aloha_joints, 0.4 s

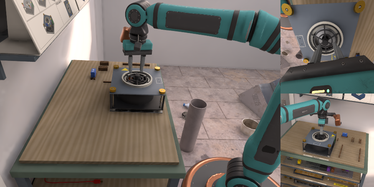R joints 20 -4 97 0 87 52, 583 -188 159, 0 0 -100, 95 31 0, 37. Camera 528 585 560, 3 -83 -56, -99 -8 7
[0.346, -0.073, 1.693, 0.000, 1.515, 0.914, 0.33]

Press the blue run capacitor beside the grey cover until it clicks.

[0.357, 0.054, 1.539, -0.011, 1.429, 0.967, 0.34]
